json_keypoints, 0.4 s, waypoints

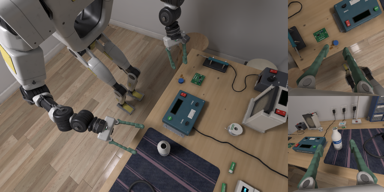R 564 -377 131, 91 28 -31, 29 -96 0, 96. L 535 74 138, 34 -16 -93, -58 -81 -7, 52. Camera 725 -413 739, -36 32 -87, 83 54 -14
{"right": {"points": [454.8, -411.0, 168.2, 546.9, -322.1, 131.2, 580.7, -432.9, 130.8]}, "left": {"points": [494.6, 93.9, 249.1, 514.3, 45.4, 135.3, 555.9, 103.5, 140.3]}}

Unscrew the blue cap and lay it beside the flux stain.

{"done": true}
